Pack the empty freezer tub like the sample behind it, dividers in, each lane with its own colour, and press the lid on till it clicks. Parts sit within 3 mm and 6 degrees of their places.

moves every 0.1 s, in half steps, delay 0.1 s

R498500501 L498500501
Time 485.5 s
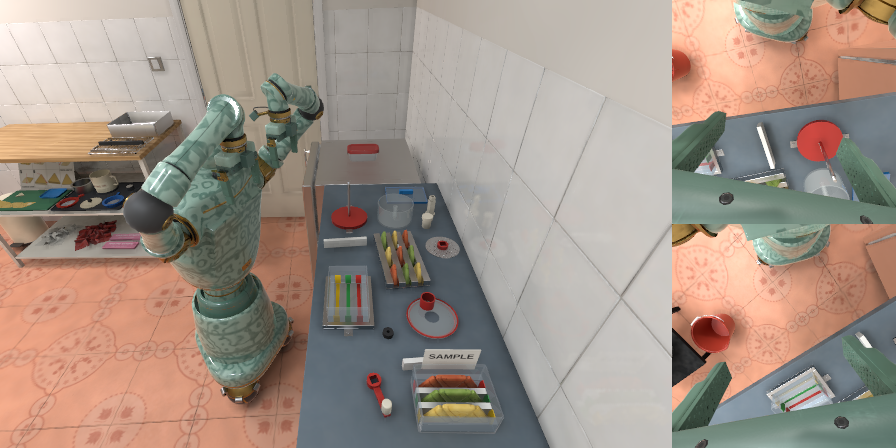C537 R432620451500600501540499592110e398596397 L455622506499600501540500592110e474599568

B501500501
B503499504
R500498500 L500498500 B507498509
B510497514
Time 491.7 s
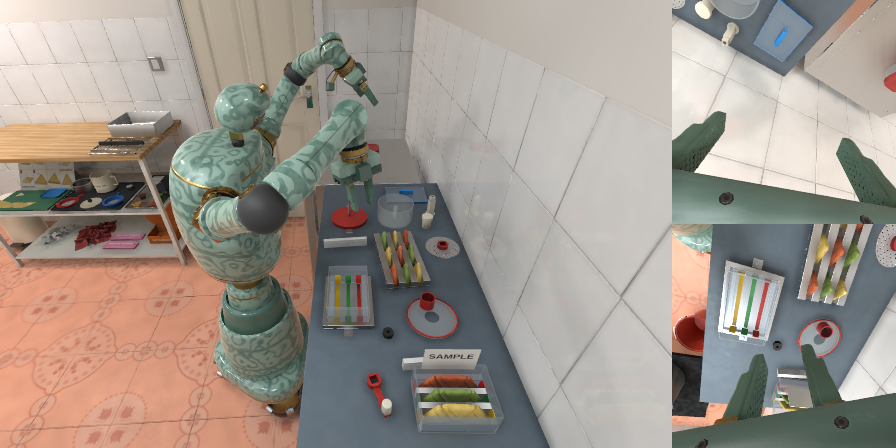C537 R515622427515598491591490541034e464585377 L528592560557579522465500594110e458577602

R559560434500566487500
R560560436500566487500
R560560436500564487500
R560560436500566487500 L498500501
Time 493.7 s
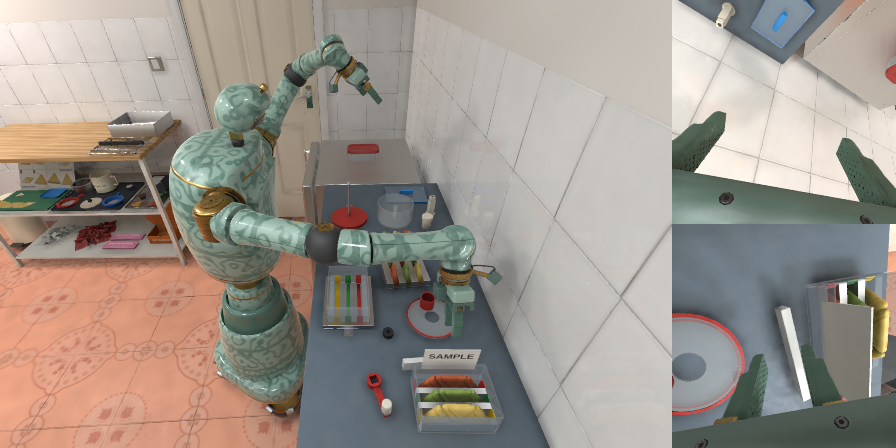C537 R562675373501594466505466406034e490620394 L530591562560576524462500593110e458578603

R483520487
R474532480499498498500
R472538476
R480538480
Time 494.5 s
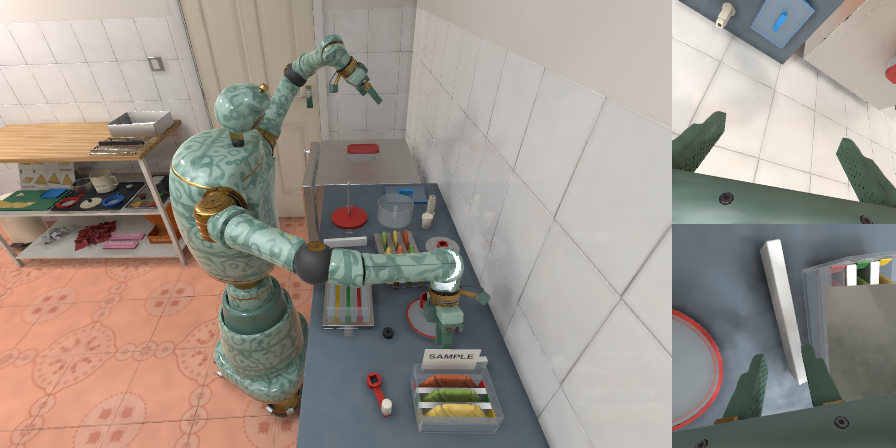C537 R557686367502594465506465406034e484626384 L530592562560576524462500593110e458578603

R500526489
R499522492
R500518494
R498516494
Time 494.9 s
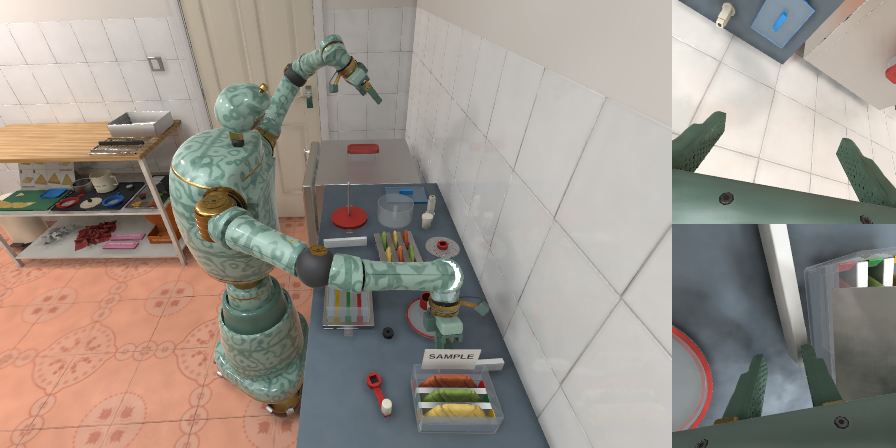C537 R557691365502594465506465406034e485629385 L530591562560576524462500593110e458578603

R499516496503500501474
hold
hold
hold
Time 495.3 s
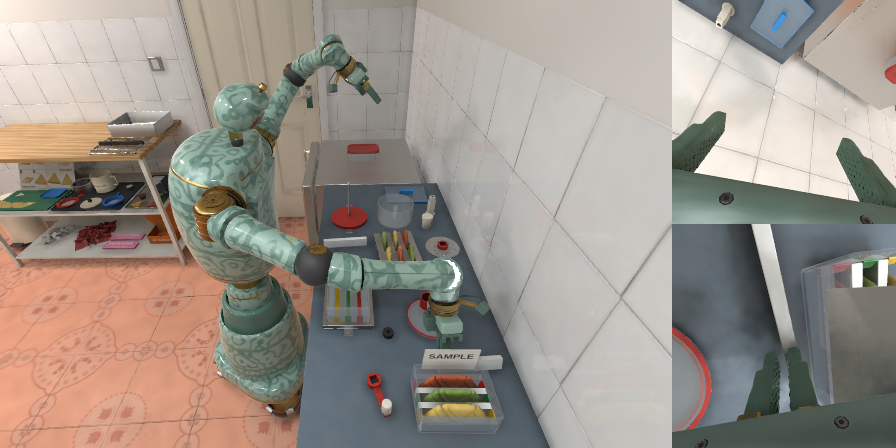C537 R557690364503594465505465407008e485629386 L530591562560576524462500593110e458578603

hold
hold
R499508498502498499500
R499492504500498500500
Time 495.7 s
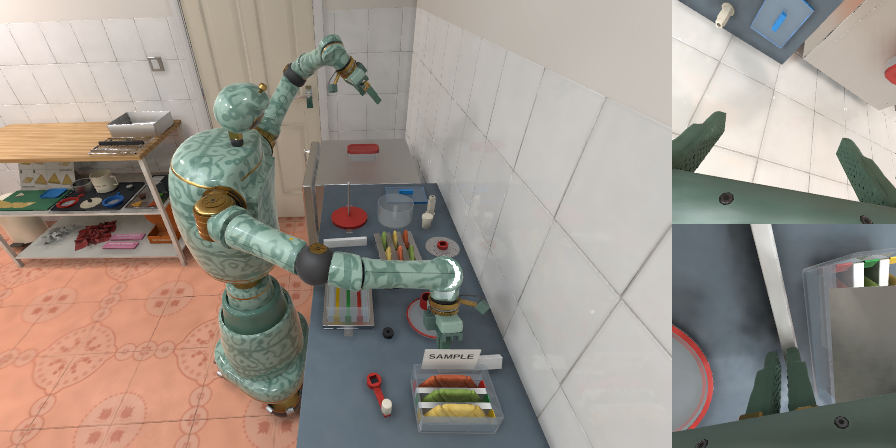C537 R557690365502593464506464407008e485629386 L530591562560576524462500593110e458578603

R499472509
R497452516502502499513
R495442521501506497500
R495442523500512494514e497478492
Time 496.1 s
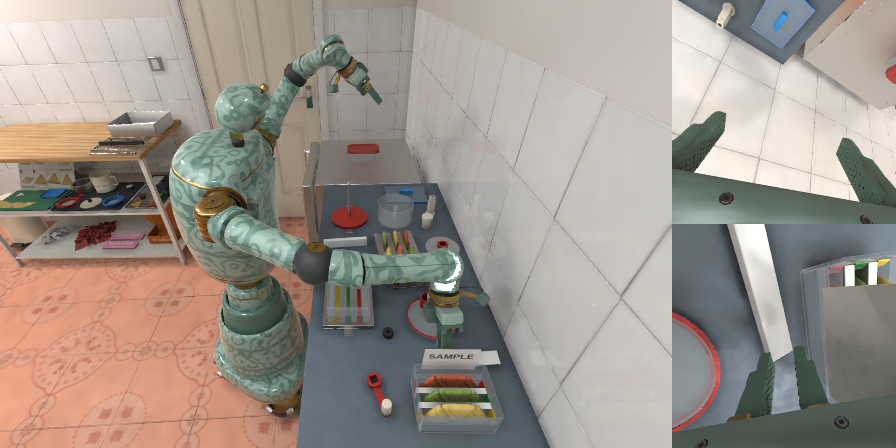C537 R557684367502593464505464407020e484625384 L530591562560576524462500593110e458578603

R498448518502526489500
R498458513504544482500
R498474507503564473500
R499492503505580466500
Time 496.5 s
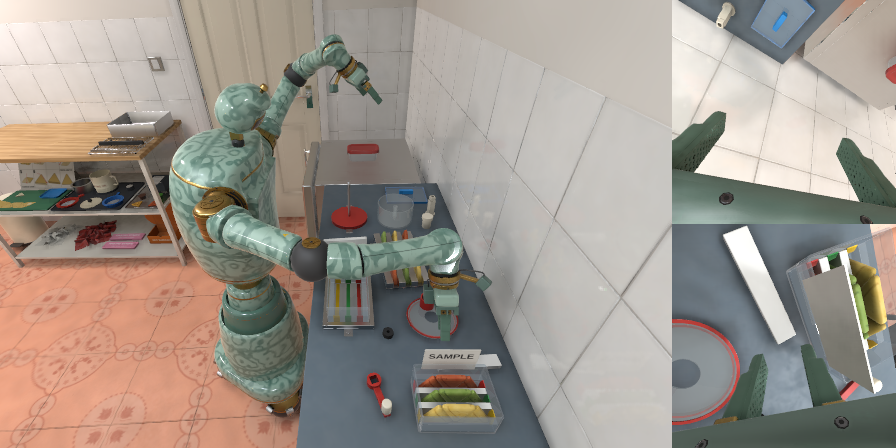C537 R557674371504594465479466408034e483621383 L530591562560576524462500593110e458578603

R497500499507594461500
R499500496508602457500e494504489
R499500498508606457500
R499500498510606456500e493502492
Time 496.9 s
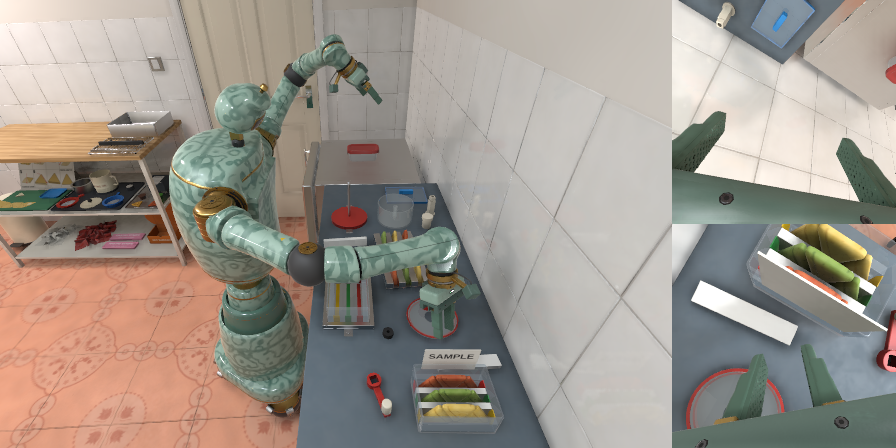C537 R557674370508593464413489453034e481622380 L530591562560576524462500593110e458578603

R497500499512606455500
R499498498512606455500e490500491
R499500498514606457500
R499498498514606457500e491500493
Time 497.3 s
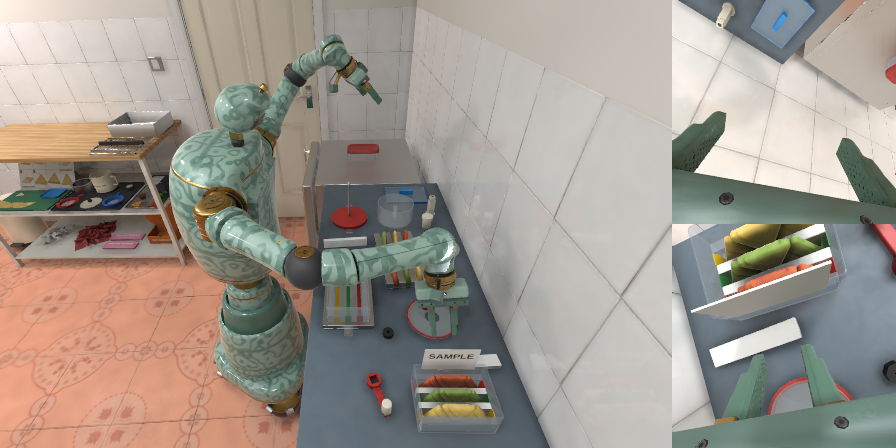C537 R557674370510593464403518517034e480623379 L530591562560576524462500593110e458578603

R497500499515602459500
R499498498515598459500e492500490
R497500499514588463500
R497500499514578467500
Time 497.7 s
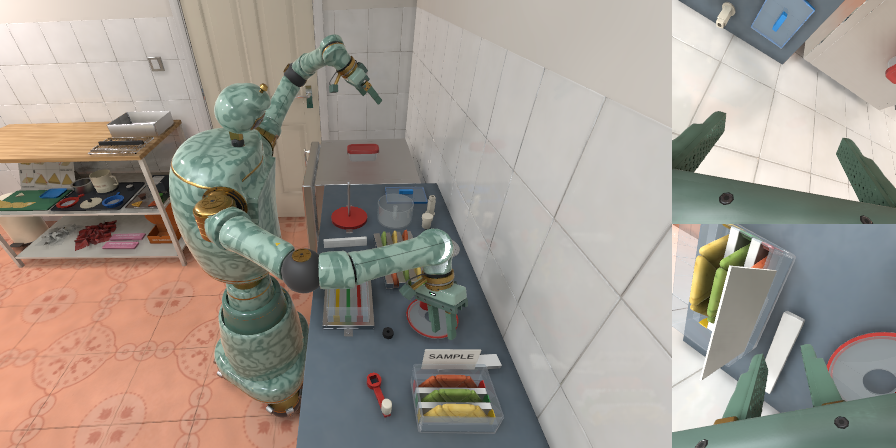C537 R556674370513593465448537577034e479623377 L530592562560576524462500593110e458578603

R500500500512562474500
R499500498508546482500
R500498500504528488500
R498498501502514493500
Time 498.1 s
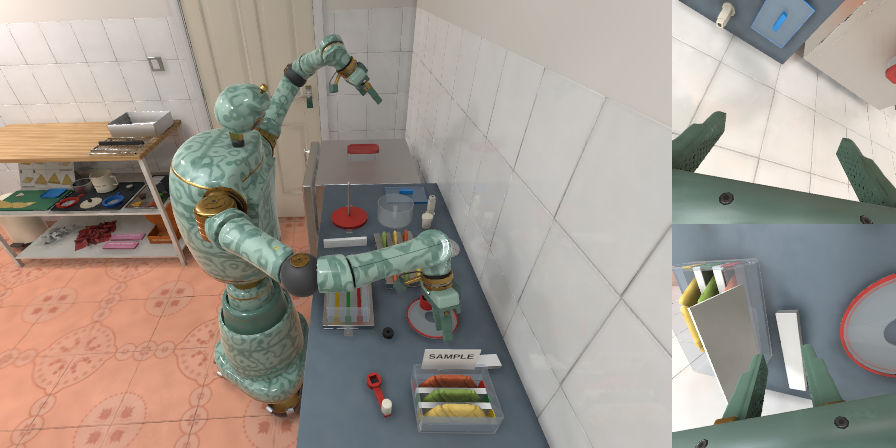C537 R556674369515593465490536593034e478625376 L530591562560576524462500593110e458578603

R498500501501506497500
hold
hold
hold
R502508499506500500540
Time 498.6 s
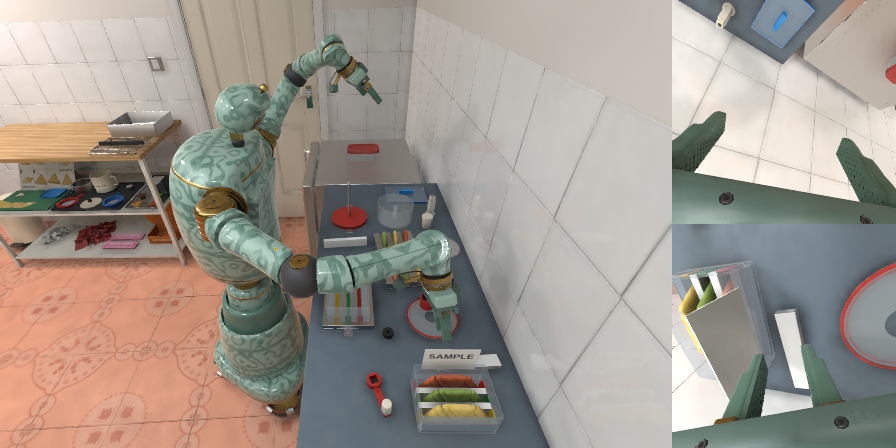C537 R556674370515592465495536593034e478626376 L530591562560576524462500593110e458578603

R506518498514502497500
R509530497521504494500
R511536496526506495500
R511538496526506495500
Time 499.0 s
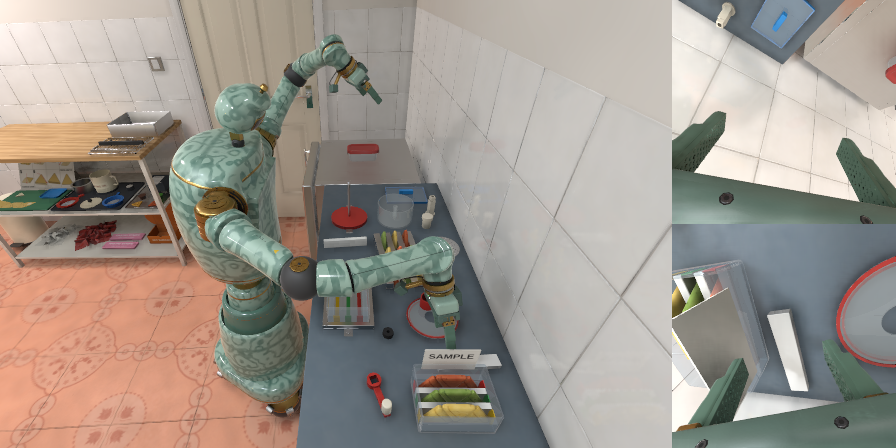C537 R558678369516595473497528596074e477628376 L530591562560576524462500593110e458578603

R512536498526506495500
R509532497518504496500
R508528497509502497500
R504522499
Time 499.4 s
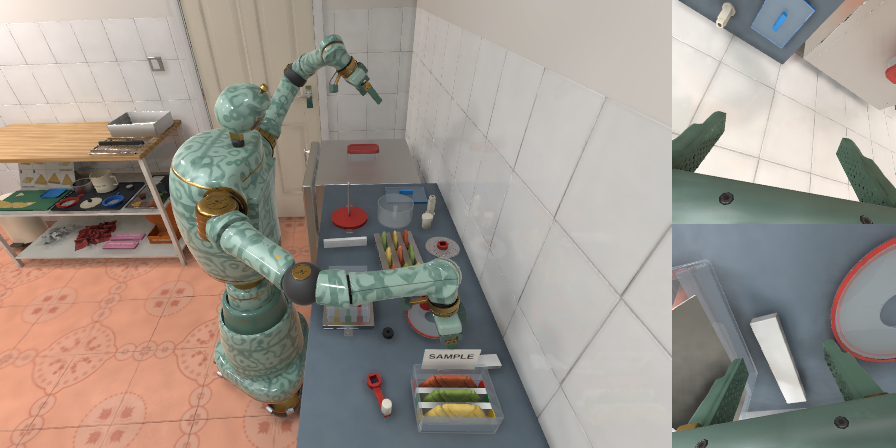C537 R560686368518598489502511599074e478633377 L530591562560576524462500593110e458578603

R502516499
R502508499
hold
hold
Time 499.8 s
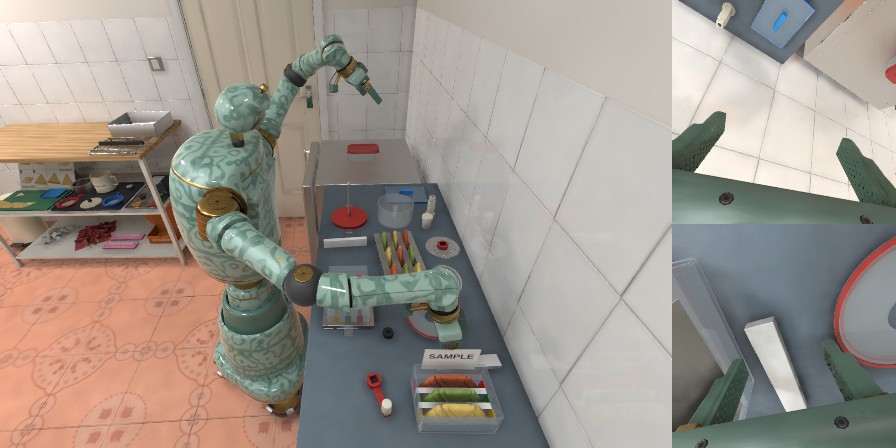C537 R561689368519598490502510600074e479635378 L530591562560576524462500593110e458578603

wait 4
R497496499
hold
hold
hold
R503510501
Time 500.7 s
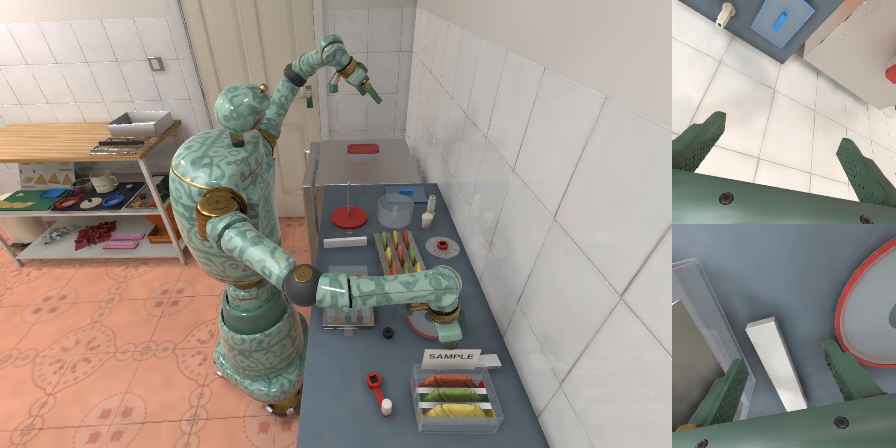C537 R561689368519598490502510600074e478635378 L530591562560576524462500593110e458578603

R504520501
R504524499
R504522499
R502518499
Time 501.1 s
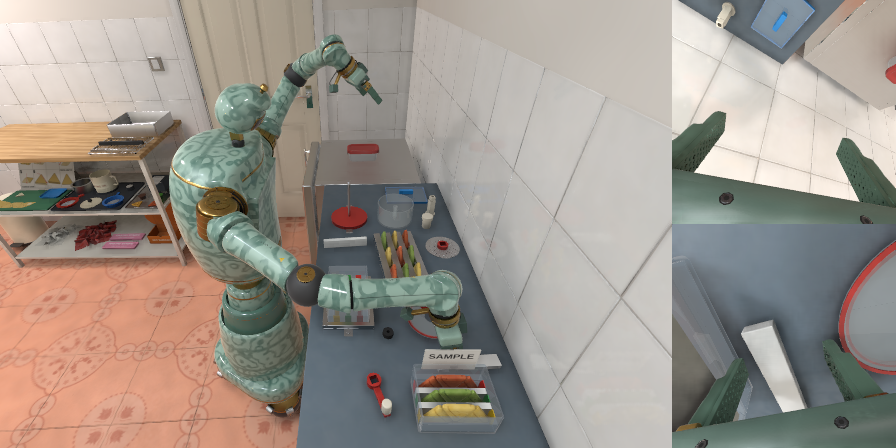C537 R562693368519598490502510600074e479636379 L530591562560576524462500593110e458578603

R502514499
R501510497
hold
R500502500
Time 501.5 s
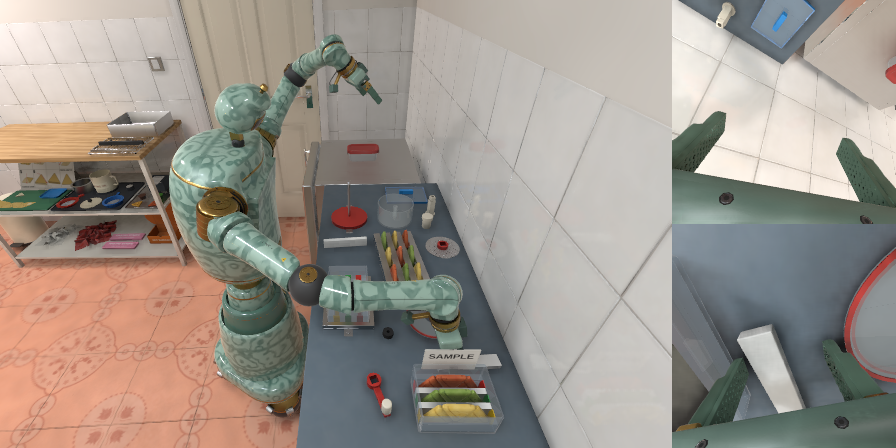C537 R562696367519598490502510600074e480638381 L530591562560576524462500593110e458578603

R500500500500500500480
hold
hold
R498498501
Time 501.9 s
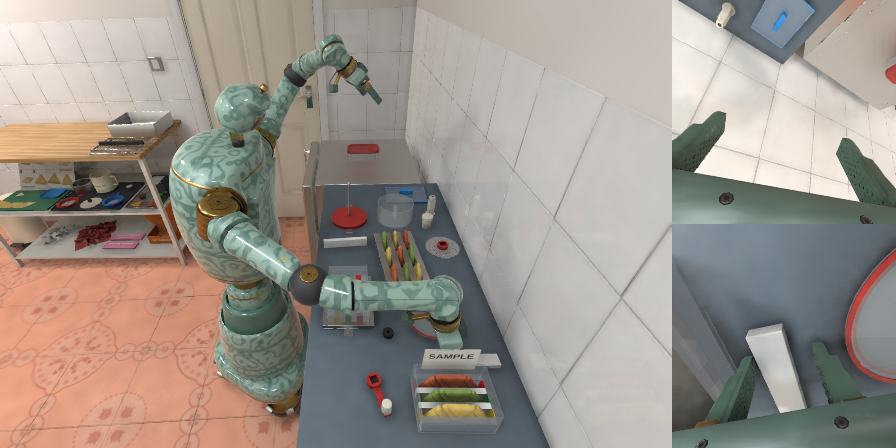C537 R562696367519598490502510600054e480638381 L530591562560576524462500593110e458578603

R499498503500500500491
R498500505506500500500
R500504511511500500493
R500504511513500500500
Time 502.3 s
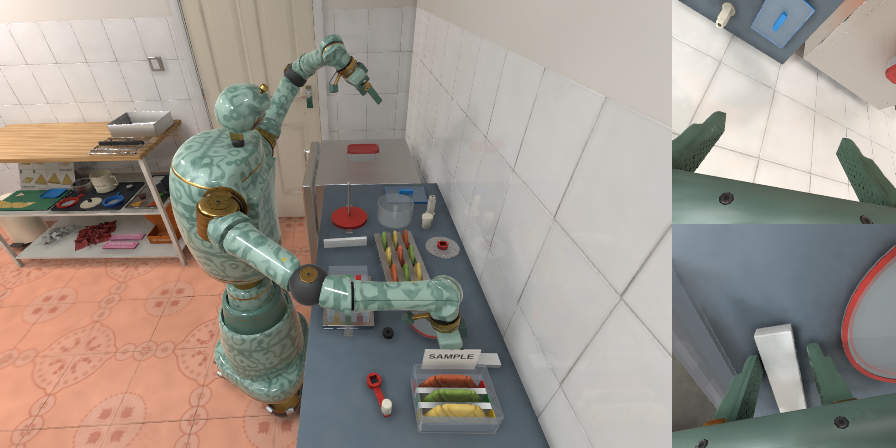C537 R562696368519598493502507600038e480638381 L530591562560576524462500593110e458578603

R500502511511500500500
hold
hold
hold
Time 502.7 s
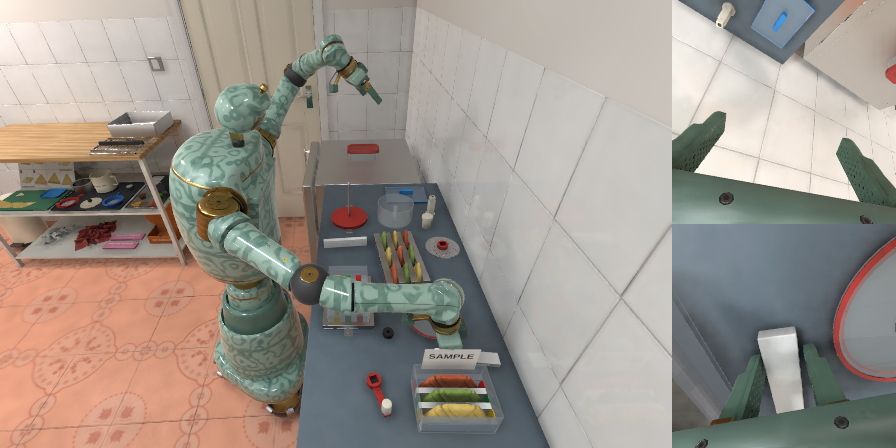C537 R562697370519598499502501600038e481639382 L530591562560576524462500593110e458578603

R500500500500500500489
hold
hold
R498498501
hold
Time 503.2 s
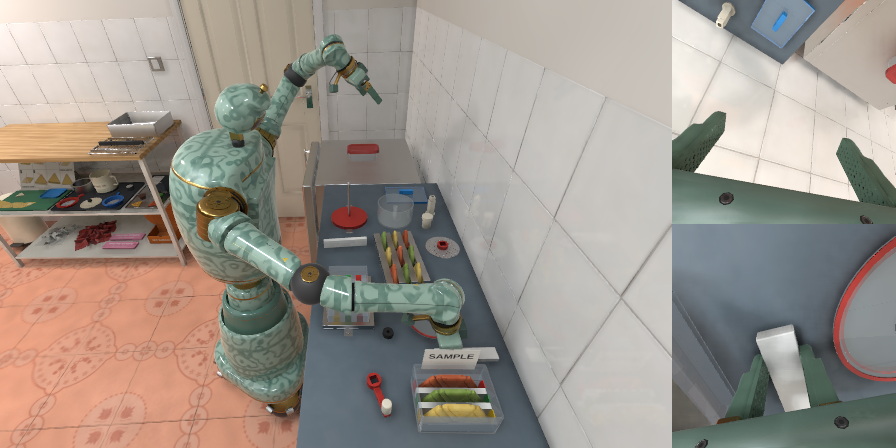C537 R562697370519598499502501600031e481639382 L530591562560576524462500593110e458578603

R497498499500500500495
hold
R500498500
hold
hold
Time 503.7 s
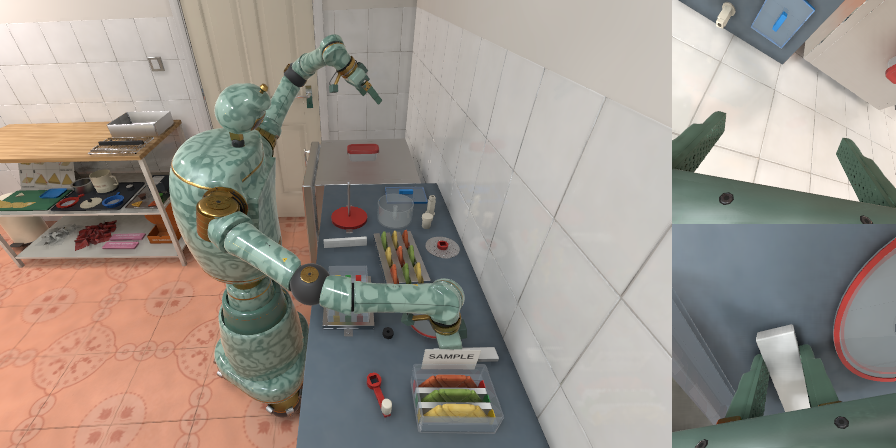C537 R562697370519598499502501600031e481638382 L530591562560576524462500593110e458578603

R499476503
R498450505
R498426507
R497412510
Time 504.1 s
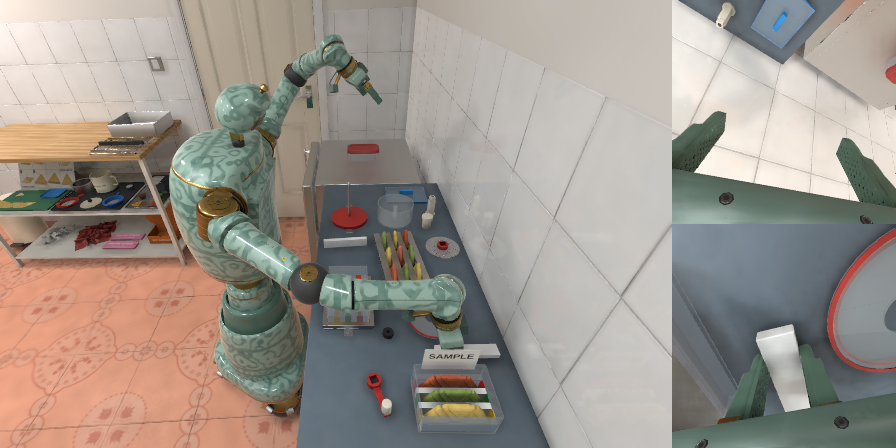C537 R562690370519598498502501600031e480634380 L530591562560576525462500593110e458578603

R496406512
R492408518499498498500
R485420529495482498500
R479434537489462500500
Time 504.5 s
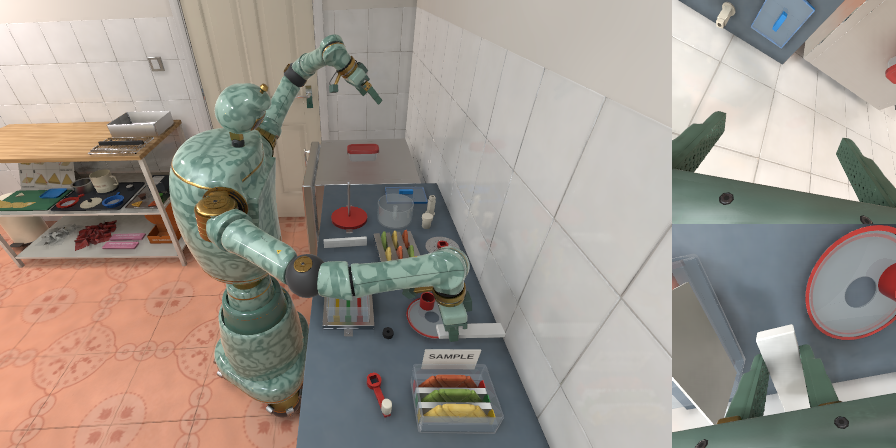C537 R562674373520598499502501600031e480628378 L530591562560576525462500593110e458578603

R472446546485448499500
R466454554484440497500
R460458561484436497500
R458460562484434497500 L497500497498502501460
